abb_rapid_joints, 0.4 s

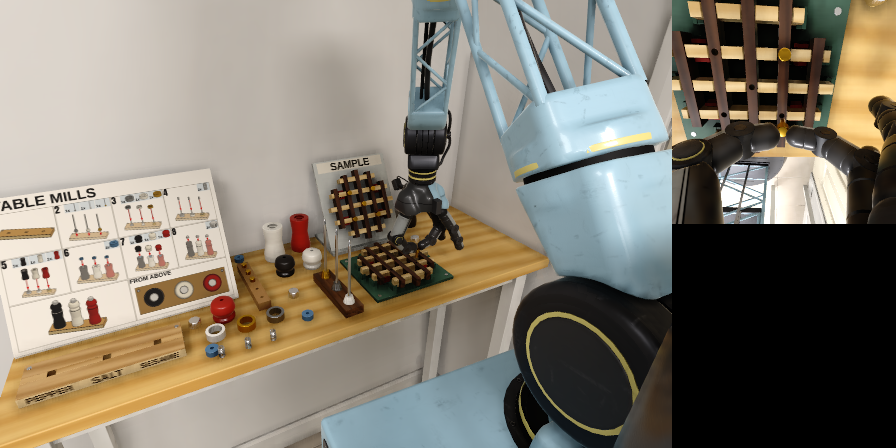R joints 0 33 -21 117 17 31 55, 613 -175 73, 1 -4 -100, 5 -100 4, 5, tips 0 -16 158, 30 95 176, 0 12 160, -30 101 174. Torso joints 524. Base. Camera -73 313 547, 83 -34 -44, -38 -93 -1
MoveAbsJ [-0.4,32.7,-20.7,117.3,17.3,31.3,55.1], vmax, fine, tool0;
g_MoveTo 5.0;
Set_thumb [0.0,-16.3,157.9];
Set_index [30.3,95.1,175.8];
Set_middle [0.0,12.0,160.2];
Set_ring [-30.3,101.1,174.0];
Set_torso [523.9];
Set_base [0.0,0.0,0.0];

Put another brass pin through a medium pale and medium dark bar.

MoveAbsJ [-1.4,33.2,-21.4,117.0,16.7,31.8,56.1], vmax, fine, tool0;
g_MoveTo 0.0;
Set_thumb [0.0,-11.7,155.5];
Set_middle [0.0,4.1,156.1];
Set_ring [-30.3,101.0,174.1];
